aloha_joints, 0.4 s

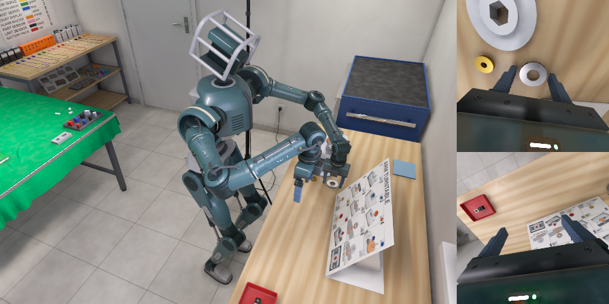R joints 90 44 -64 90 90 -116 46, 487 -252 317, 0 0 -100, 0 100 0, 110. L joints 71 28 -91 76 76 -77 -37, 518 150 14, 0 1 -100, 100 5 0, 65. Torso joints 413. Base. Camera 669 -992 1037, -42 67 -61, 86 51 -3
[1.242, 0.495, -1.591, 1.335, 1.323, -1.341, -0.650, 0.59, 1.563, 0.773, -1.119, 1.579, 1.568, -2.016, 0.803, 1.00, 0.413, 0.000, 0.000, 0.000]

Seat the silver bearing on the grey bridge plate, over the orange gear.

[1.242, 0.495, -1.590, 1.334, 1.323, -1.341, -0.650, 0.36, 1.563, 0.773, -1.119, 1.578, 1.568, -2.016, 0.803, 1.00, 0.413, 0.000, 0.000, 0.000]
